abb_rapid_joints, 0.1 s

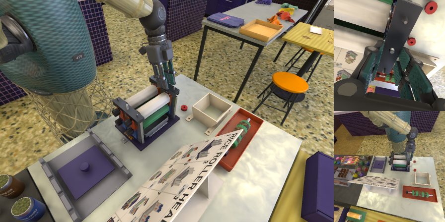R joints 139 15 52 115 -71 -57 95, 660 41 1038, 31 -6 -95, 22 98 1, 30. Torso joints 582. Base. Camera 914 -418 1432, -32 60 -73, 86 51 5
MoveAbsJ [138.5,15.0,51.5,114.7,-71.3,-56.9,95.2], vmax, fine, tool0;
g_MoveTo 29.5;
Set_torso [581.6];
Set_base [0.0,0.0,0.0];

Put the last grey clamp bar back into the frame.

MoveAbsJ [138.2,14.5,50.8,115.1,-72.2,-55.8,96.2], vmax, fine, tool0;
g_MoveTo 0.0;
